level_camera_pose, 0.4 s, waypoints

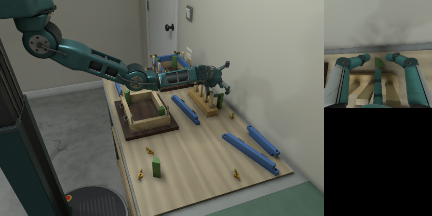R 283 598 1022, 54 80 26, -14 39 -91, 43, tips 0 -30 153, 26 15 153, -26 15 152. Base. Camera 709, -1 56 83, 100 2 0
R571649506554580526486539409043t500500500i500500500m500500500 B500500500

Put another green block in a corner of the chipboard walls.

R571657505554580526486539409043t500501500
